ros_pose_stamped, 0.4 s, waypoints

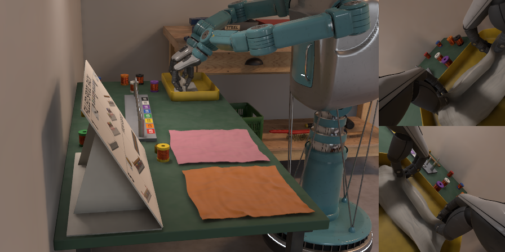R 572 -263 36, -1 0 -100, 99 14 -1, 2, tips 15 38 122, 21 54 124, 5 58 124. L 588 -98 35, 0 0 -100, -99 14 0, 0, tips 15 -41 123, 21 -55 125, 4 -55 125. Base. Camera 894 1704 535, -17 -92 -34, -98 17 3
right_pose: {position: {x: 0.5720, y: -0.2632, z: 0.0358}, orientation: {x: -0.657, y: -0.754, z: 0.004, w: 0.002}}
right_gripper: {position: 0.0025}
right_thumb: {thumb_x: 0.0154, thumb_y: 0.0384, thumb_z: 0.1224}
right_index: {index_x: 0.0213, index_y: 0.0543, index_z: 0.1241}
right_middle: {middle_x: 0.0046, middle_y: 0.0575, middle_z: 0.1239}
left_pose: {position: {x: 0.5879, y: -0.0977, z: 0.0346}, orientation: {x: -0.655, y: 0.755, z: 0.002, w: 0.001}}
left_gripper: {position: 0.0000}
left_thumb: {thumb_x: 0.0152, thumb_y: -0.0406, thumb_z: 0.1229}
left_index: {index_x: 0.0211, index_y: -0.0549, index_z: 0.1245}
left_middle: {middle_x: 0.0037, middle_y: -0.0550, middle_z: 0.1250}
base: {forward: 0.0000, left: 0.0000, turn_left: 0.000}

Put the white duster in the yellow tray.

right_pose: {position: {x: 0.5719, y: -0.2637, z: 0.0356}, orientation: {x: -0.657, y: -0.754, z: 0.003, w: 0.001}}
right_gripper: {position: 0.0201}
right_thumb: {thumb_x: 0.0154, thumb_y: 0.0264, thumb_z: 0.1244}
right_index: {index_x: 0.0211, index_y: 0.0675, index_z: 0.1250}
right_middle: {middle_x: 0.0044, middle_y: 0.0676, middle_z: 0.1249}
left_pose: {position: {x: 0.5879, y: -0.0979, z: 0.0347}, orientation: {x: -0.655, y: 0.755, z: 0.001, w: 0.001}}
left_gripper: {position: 0.0003}
left_thumb: {thumb_x: 0.0155, thumb_y: -0.0458, thumb_z: 0.1211}
left_index: {index_x: 0.0207, index_y: -0.0503, index_z: 0.1227}
left_middle: {middle_x: 0.0040, middle_y: -0.0533, middle_z: 0.1244}
